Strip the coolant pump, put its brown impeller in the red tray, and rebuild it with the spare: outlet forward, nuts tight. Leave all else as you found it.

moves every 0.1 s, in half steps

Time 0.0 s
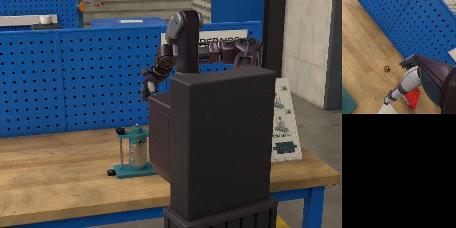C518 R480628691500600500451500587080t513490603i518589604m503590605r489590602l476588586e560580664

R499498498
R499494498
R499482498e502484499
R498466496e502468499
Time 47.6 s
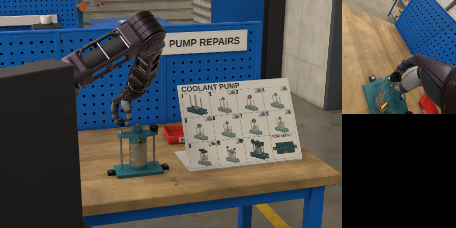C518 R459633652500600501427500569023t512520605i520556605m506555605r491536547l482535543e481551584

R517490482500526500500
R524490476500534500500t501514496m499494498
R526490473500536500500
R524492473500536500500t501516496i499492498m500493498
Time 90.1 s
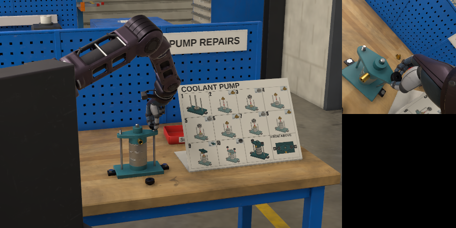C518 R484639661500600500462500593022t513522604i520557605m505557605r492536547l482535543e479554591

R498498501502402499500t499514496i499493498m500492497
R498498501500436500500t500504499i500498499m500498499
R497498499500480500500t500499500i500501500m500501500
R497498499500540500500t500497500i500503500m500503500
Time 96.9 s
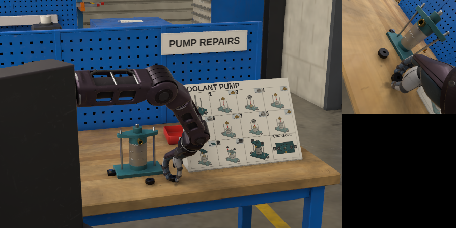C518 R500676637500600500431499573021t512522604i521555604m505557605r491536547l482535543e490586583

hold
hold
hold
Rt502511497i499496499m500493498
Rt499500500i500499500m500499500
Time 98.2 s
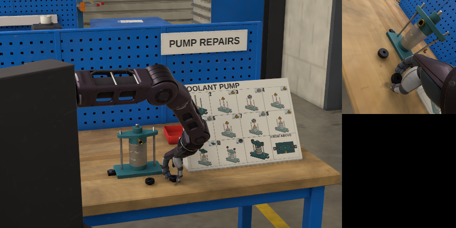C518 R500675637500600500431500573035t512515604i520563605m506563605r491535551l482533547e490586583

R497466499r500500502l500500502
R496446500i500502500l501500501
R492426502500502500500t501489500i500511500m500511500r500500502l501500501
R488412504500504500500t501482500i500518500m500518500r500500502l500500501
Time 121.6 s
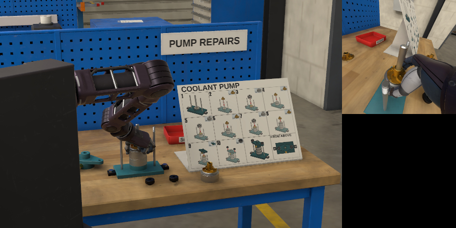C518 R471660657487587548596500526053t512505605i520570606m505570605r492534552l483533546e487583588

R497486499
R497474499r499500498l500500498
R499460498
R499442498r500500498l500501499
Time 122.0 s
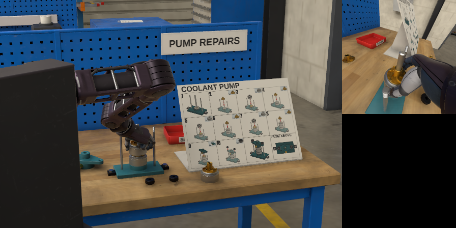C518 R471656657487587548597500526053t512505605i520570606m504570605r492534549l482533544e489582586

R497422499
R497410499
R497408499
R496420497r500501499l500501499e505472479
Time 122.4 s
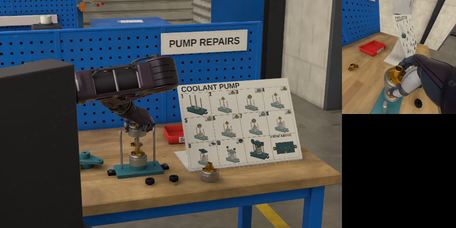C518 R471641657487587548597500526053t512505605i520570606m504570605r492534548l482534544e491577579

R494440497e501466488
R491458491500494500500e497462490
R484472486500486500500e501468484
R480482479500480500500r499501499
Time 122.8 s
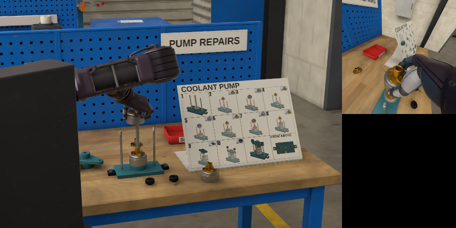C518 R470629656485587547595500530052t512505605i520570606m504570605r492535547l482535543e491570576

R476490476500478500500
R478496475500480500500
R479498477500480500500
R479498477500478500500
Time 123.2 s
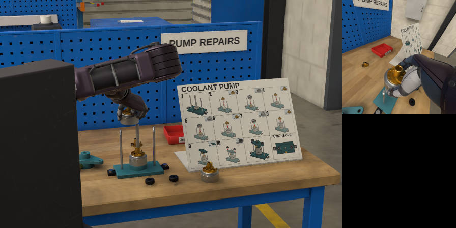C518 R465628651478587545590500544052t512505605i520570606m504570605r491536547l482535543e492568571

R476500476500474500500
R475506475500470500500
R474514473500466500500
R473522471500462500500
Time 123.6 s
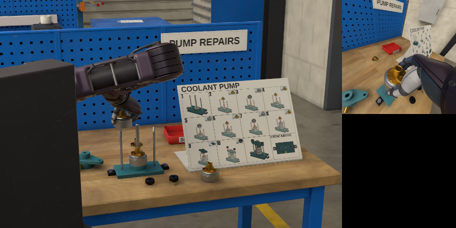C518 R460630646469587539578500562052t512505605i520570606m504570605r491536547l482535543e493567565

R473528471500462500500
R472536472500462500500
R473542474500462500500
R476544476498466501500
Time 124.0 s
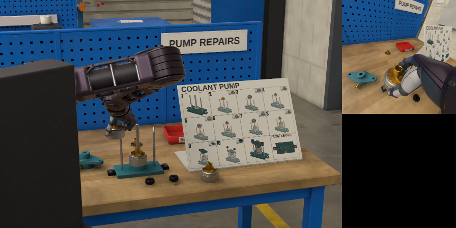C518 R454638640460587529558499581052t512505605i520570606m504570605r491536547l482535543e494569561

R480542479498470501500
R482540483500472500500
R482540483500470500500
R480542483500468500500
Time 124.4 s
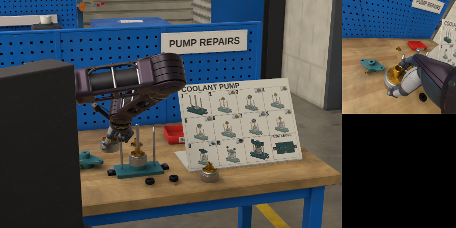C518 R450647636454587520539500592052t512505605i520570606m504570605r491536547l482535543e495573560

R480544483500466500500
R482542483500468500500
R485536485500474500500
R486536487500476500500
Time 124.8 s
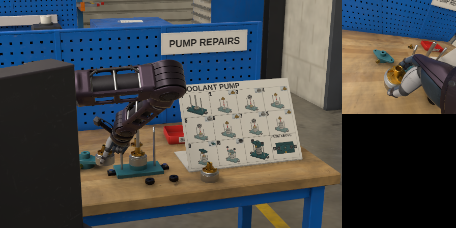C518 R447656632451587509518500598052t512505605i520570606m504570605r491536547l482535543e495578562

R485542488499474498500
R487544489499476498500
R491538491500484500500
R493534495500490500500
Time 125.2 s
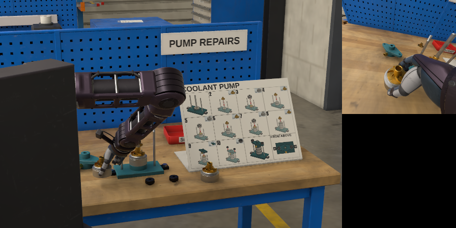C518 R445665630450587501502500600052t512505605i520570606m504570605r491536547l482535543e495584565

R494538497
R497538499
R497530499
R497518499
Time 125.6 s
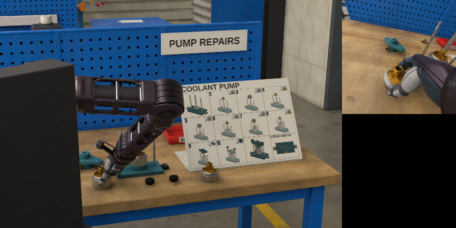C518 R444672630450587500500500600052t512505605i520570606m504570605r491536547l482535543e495591566

hold
R499500498
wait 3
R498502501t501514499i499493499m500494499
Rt499500500i499500500m500499500
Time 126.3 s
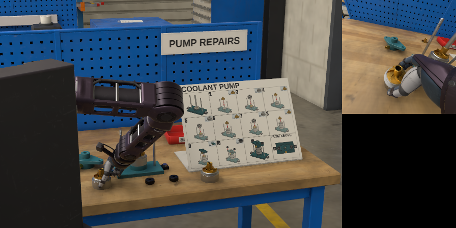C518 R444674630450587500500500600053t512504605i520570606m505570605r491536547l482535543e495592566

Rt500498500i500502500m500502500
R497500499t500496500i500504500m500504500
Rm500504500
Ri500504500m500504500
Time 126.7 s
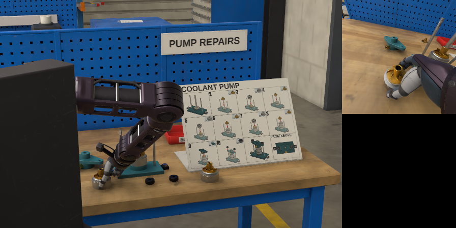C518 R444674630450587500500500600061t512500604i520574605m505574605r491536547l482535543e495592566

R502494499t500497500i500507500m500507500r500498502l500499501
R507484501t500498500r500498505l500498505
R513470500r500499504l500499504
R521458500r500500506
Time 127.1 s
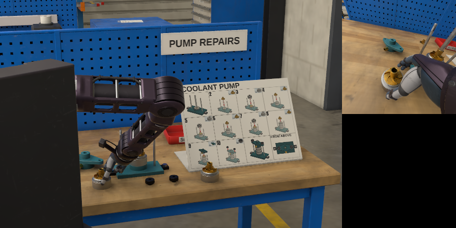C518 R447670630450587500500500600070t512498604i520580605m505580605r491534551l482533547e495589565

R523458501500502500500l501499502
R517468502500506500500m501500500l501499502
R514474504500512500500r500500502l501499502
R516474505500520500500
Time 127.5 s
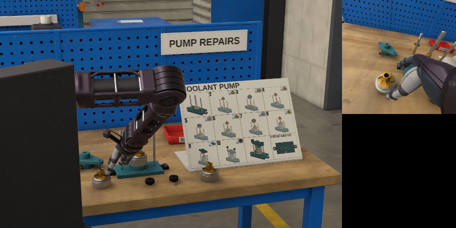C518 R451663630450587503506500600070t512498604i520580605m506580605r491534555l482532549e496582563

R522472507500528500500l500500501
R524472510500532500500
R523476513500530500500
R517484511500526500500
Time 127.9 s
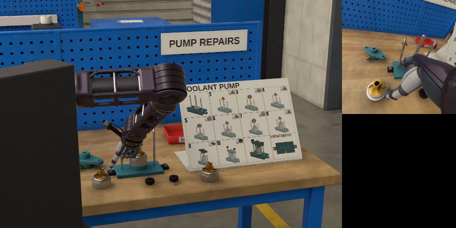C518 R456658633452587513527500596070t512498604i520581605m506580605r491534556l482532550e496579558

R515486510500524500500e501496493
R513486511500526500500e501502493
R515486510502530499500e502506490
R515484512502534499500
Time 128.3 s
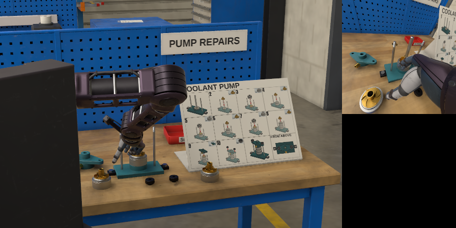C518 R460655635456587523546500589070t512498604i520581605m506580605r491534556l482532550e496579556

R518484513500538500500
R518484513500538500500
R518484513500538500500
R516484514500538500500
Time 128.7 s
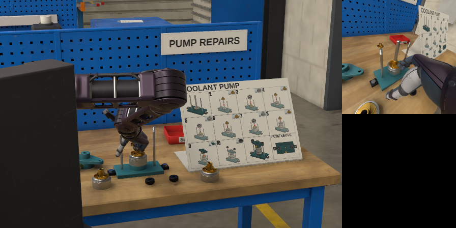C518 R465652638463586534569500573070t512498604i520581605m506580605r491534556l482532550e496582556

R515484515499534498500
R514486513499530498500
R514486513502530499500
R516486514502528499500
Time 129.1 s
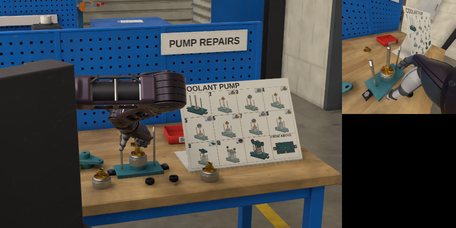C518 R469649641472586542583500555070t512498604i520581605m506580605r491534556l482532550e496584558

R517490518500530500500
R516494521500534500500
R512500523499534498500
R507506521499532498500
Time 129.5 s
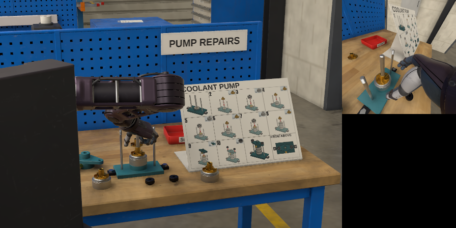C518 R473648646482587547594500535070t512498604i520581605m506580605r491534556l482532550e495586565

R502512517500524500500
R499512512500514500500
R497514511
R495520512499502498500
